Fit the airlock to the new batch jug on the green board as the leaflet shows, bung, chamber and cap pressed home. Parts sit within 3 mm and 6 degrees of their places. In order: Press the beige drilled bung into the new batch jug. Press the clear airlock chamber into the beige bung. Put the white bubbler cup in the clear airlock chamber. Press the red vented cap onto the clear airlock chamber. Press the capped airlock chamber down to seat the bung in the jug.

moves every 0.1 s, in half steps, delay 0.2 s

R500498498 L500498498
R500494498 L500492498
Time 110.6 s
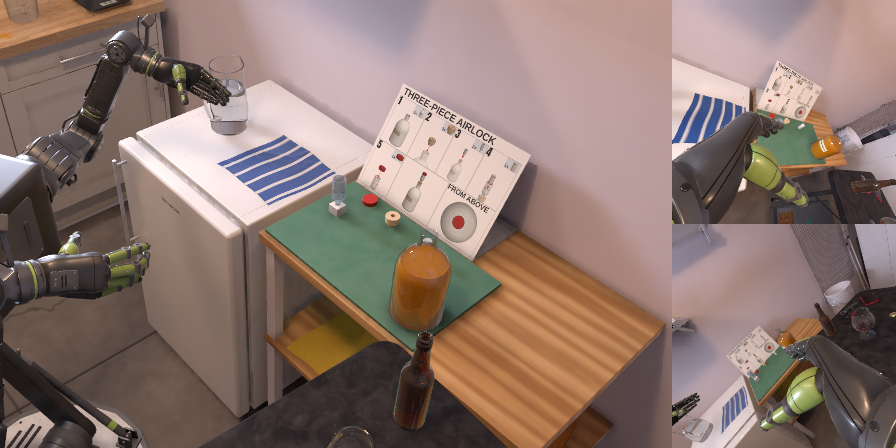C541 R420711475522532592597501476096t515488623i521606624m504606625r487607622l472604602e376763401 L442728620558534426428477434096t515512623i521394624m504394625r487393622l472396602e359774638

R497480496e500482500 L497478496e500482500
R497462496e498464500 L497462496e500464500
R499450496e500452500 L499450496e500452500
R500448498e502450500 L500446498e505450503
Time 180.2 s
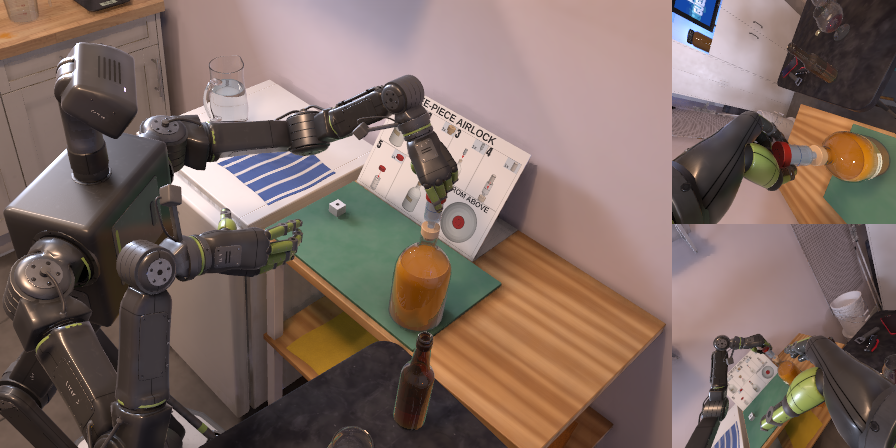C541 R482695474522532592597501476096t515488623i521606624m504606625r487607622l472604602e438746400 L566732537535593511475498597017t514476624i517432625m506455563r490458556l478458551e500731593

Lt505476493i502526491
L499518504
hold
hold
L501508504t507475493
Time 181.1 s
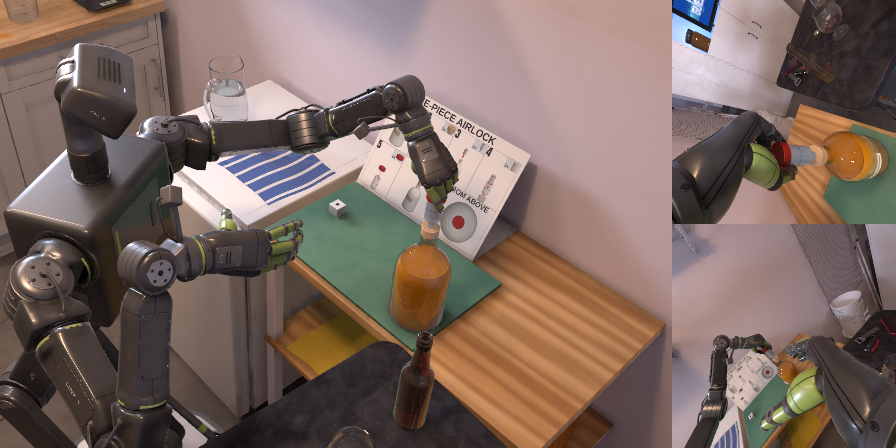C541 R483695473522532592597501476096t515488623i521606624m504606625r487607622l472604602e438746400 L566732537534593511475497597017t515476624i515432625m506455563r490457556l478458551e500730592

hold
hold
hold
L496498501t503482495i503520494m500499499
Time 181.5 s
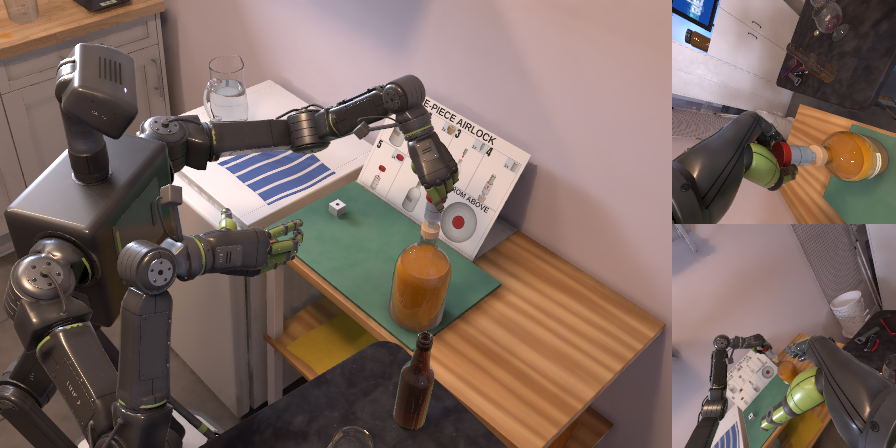C541 R482695474522532592597501476096t515488623i521606624m504606625r487607622l472604602e438746400 L566732537534593511475497597017t516476624i515432625m506455563r490457556l478458551e500730592

Lt503487497i503515496
L498496498t502491498i502512497
Lt502493499i501509498
L496496501t501495499i500507498m500501501
L496492501t501495499i501506499m500501502r500500501l501501501
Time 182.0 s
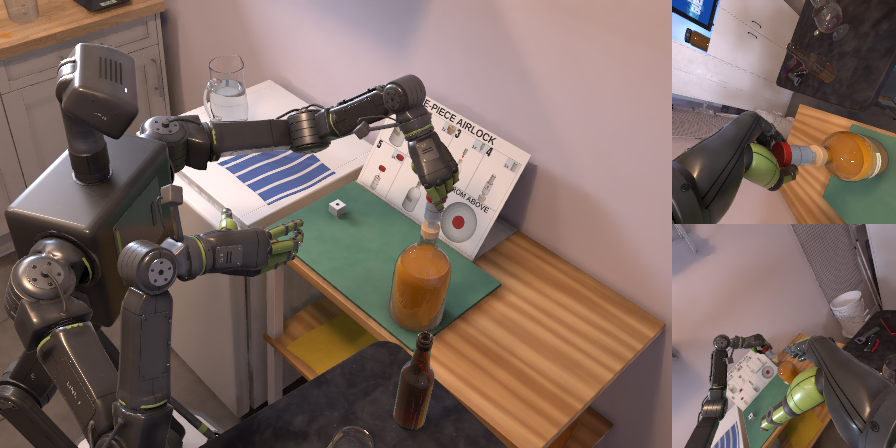C541 R482695474522532592597501476096t515488623i521606624m504606625r487607622l472604602e438746400 L566731537534593512475497597019t516477624i515432625m506454562r490457556l478458551e500730592

Lt501496499i501505499m500501504r500501503l501501502
L496492501t500497500m500501504r500501504l501502503
Li500505499m500501504l500501503
Lt499498500m500500503r500501503l500501503
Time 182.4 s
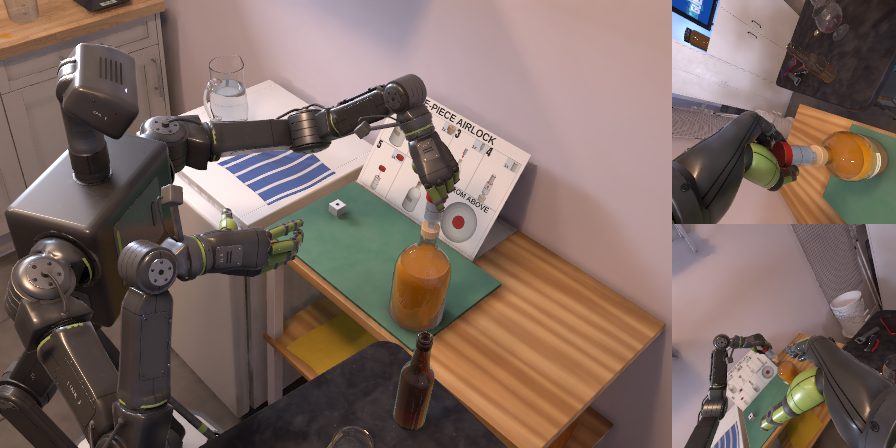C541 R483695474522532592597501476096t515488623i521606624m504606625r487607622l472604602e438746400 L566731537534593512475497597019t517478624i515431626m506456565r490458558l479459553e500730592

Li500504499m500500503
Lm500500503r500501502
Lr500500502l501500501
L496494499m500500502
Lr500500501l500500501
hold
L496496501t499498500i500503500
L496498501t500499500i500501500
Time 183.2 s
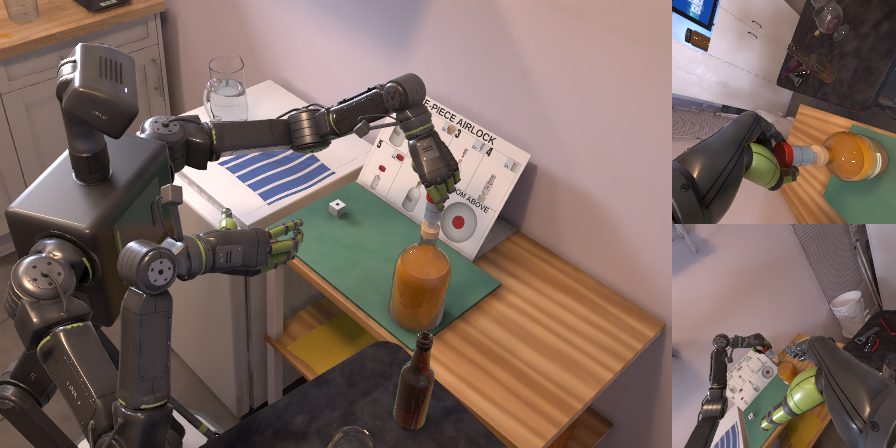C541 R482695474522532592597501476096t515488623i521606624m504606625r487607622l472604602e438746400 L566731537534593511475497597020t516479625i515430626m506457571r490459563l478460557e500729592

Lt500501500i500499500
Lt500503500i500497500
L498496500t500506500i500495500
L498490500t500515500i500483500m500500501r500500501l501500501
L496482501m500500502r500500502
L496478501t499510499m500500502l500500501
L496480501m500500502l500500501
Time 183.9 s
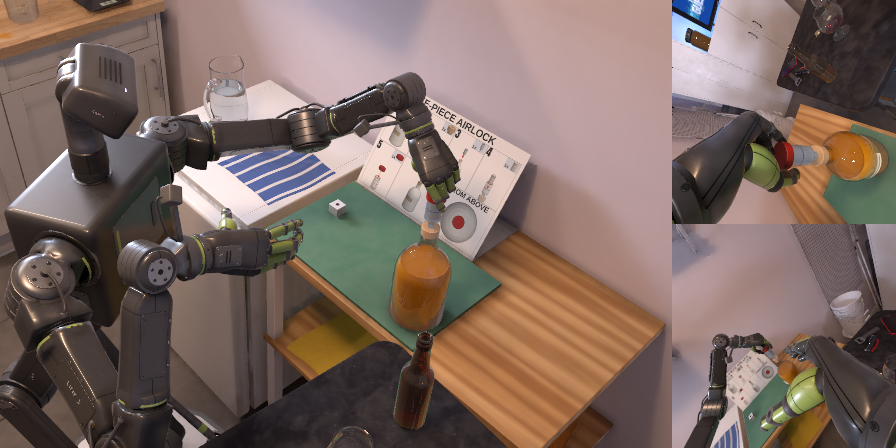C541 R482695474522532592597501476096t515488623i521606624m504606625r487607622l472604602e438746400 L566729537534593512475497597035t516488625i515419626m506457572r490459564l479460558e500728592

L496486501r500501501
hold
Ll500501501
hold
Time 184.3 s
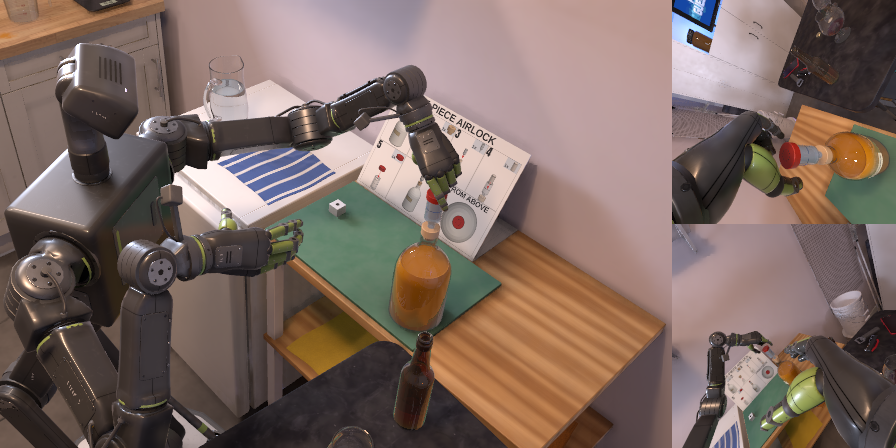C541 R482695474522532592597501476096t515488623i521606624m504606625r487607622l472604602e438746400 L565726537534593511475497597045t515494624i515412626m506457574r490460565l479460559e501727591

L498496500t500505501i500495500
L498482500
L497464505t500504500
L495446521
L494440541
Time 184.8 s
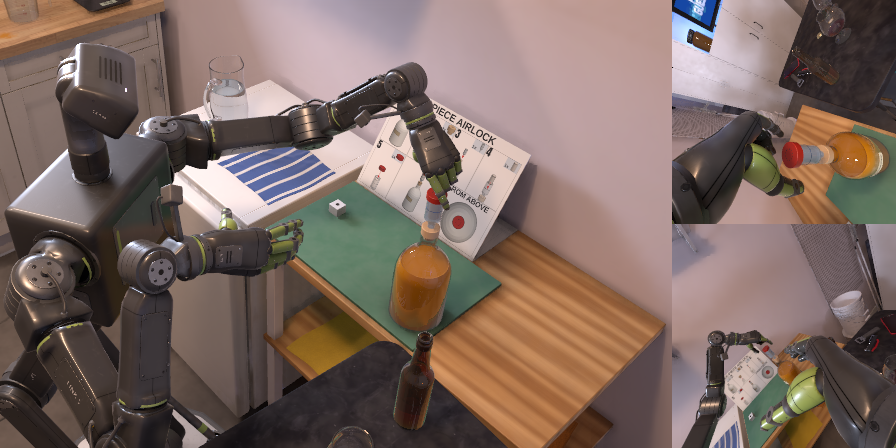C541 R482695474522532592597501476096t515488623i521606624m504606625r487607622l472604602e438746400 L566723538534593512475497597052t515499625i515408626m506457574r490460566l478461560e501724590

L492454568
L490474589
L489492599
L491502599
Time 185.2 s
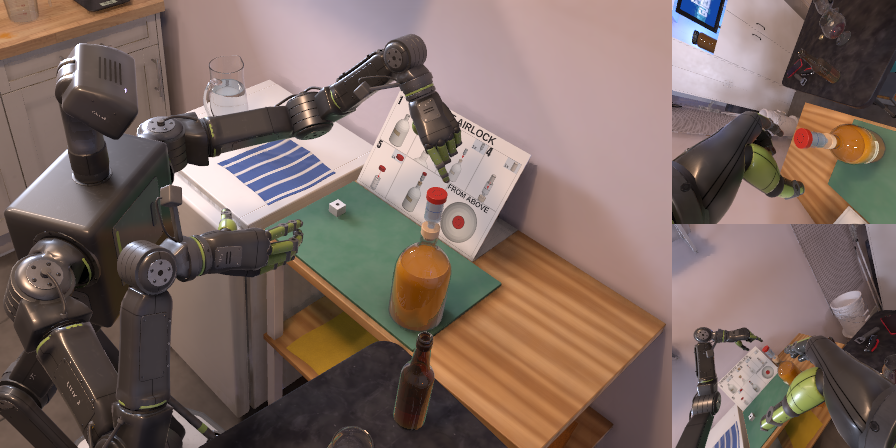C541 R482695474522532592597501476096t515488623i521606624m504606625r487607622l472604602e438746400 L564714551534593511475497597053t515500624i515408626m506457574r490460566l478461560e499719595

L490508595
L491510586
L492508566
L495504545
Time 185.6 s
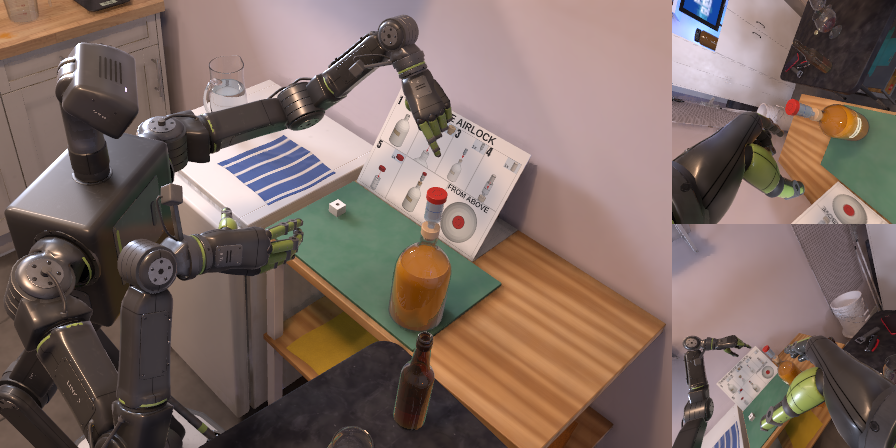C541 R482695474522532592597501476096t515488623i521606624m504606625r487607622l472604602e438746400 L563715571534593511475498597053t515500624i515408626m506457574r490460566l478461560e494721605

L495500521
hold
hold
hold
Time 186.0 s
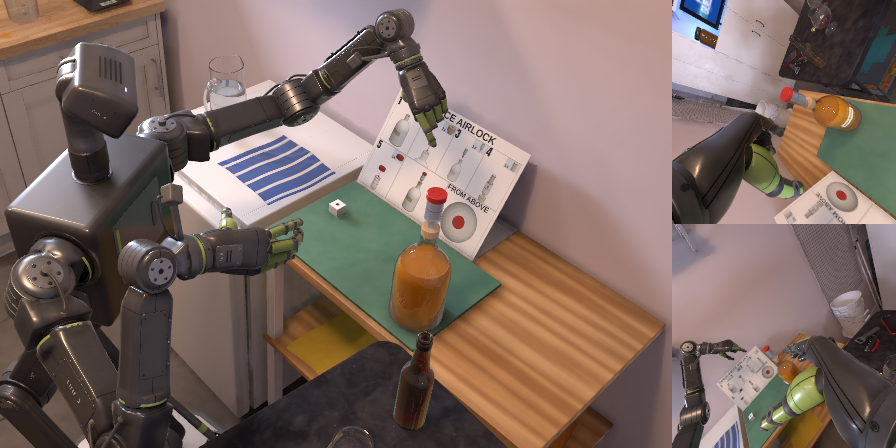C541 R482695474522532592597501476096t515488623i521606624m504606625r487607622l472604602e438746400 L563716578534594511475497597053t515500624i515408626m506457574r490460566l478461560e492721608

L498498498500500498500
hold
L496498499
hold
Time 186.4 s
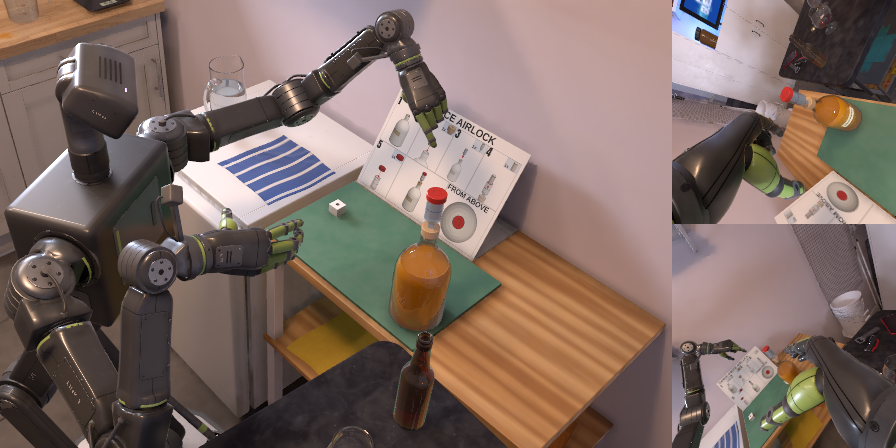C541 R482695474522532592597501476096t515488623i521606624m504606625r487607622l472604602e438746400 L563717578534593511475498597053t515500624i515408626m506457574r490460566l478461560e492722608

hold
hold
hold
hold
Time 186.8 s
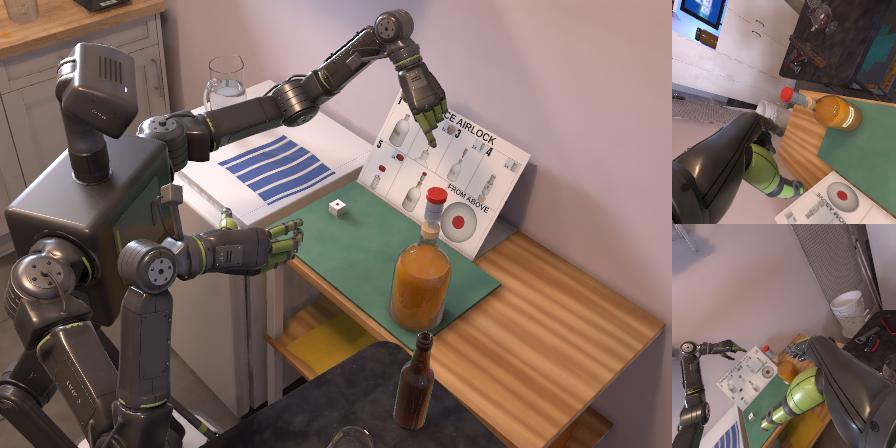C541 R482695474522532592597501476096t515488623i521606624m504606625r487607622l472604602e438746400 L563717578534593511475498597053t515500624i515408626m506457574r490460566l478461560e492722608

hold
hold
hold
hold
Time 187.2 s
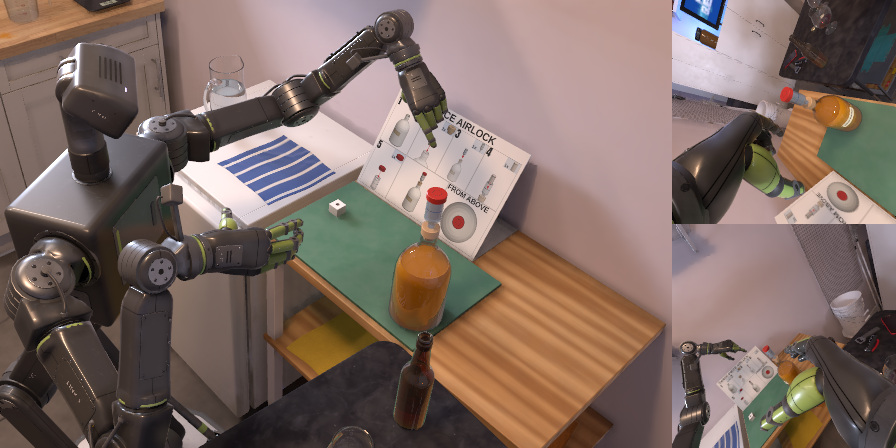C541 R482695474522532592597501476096t515488623i521606624m504606625r487607622l472604602e438746400 L563717578534593511475498597053t515500624i515408626m506457574r490460566l478461560e492722608

done
